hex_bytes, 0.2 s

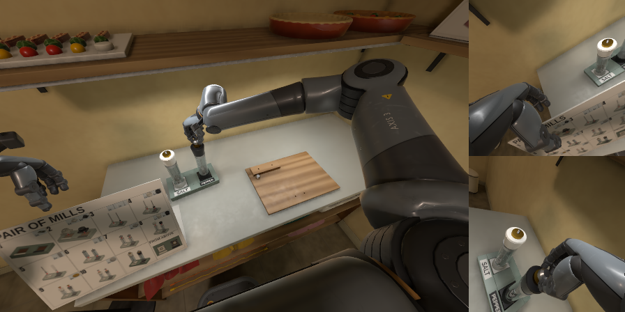R -153 419 479, 1 100 1, -83 0 56, 16, tips 16 30 123, 25 65 125, 6 61 124, -13 41 58. L -448 346 191, 18 94 -30, 50 -35 -79, 59, tips 17 -9 124, 27 -85 125, 6 -85 125, -16 -85 121. Base. Head -16 47. Camera 683, 0 73 68, 100 0 0

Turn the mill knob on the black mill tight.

808802806807808C4BFB48008008008008008008008008007FF80C7F6800800800800800800607800800800800800800800800800800800800800800800800800
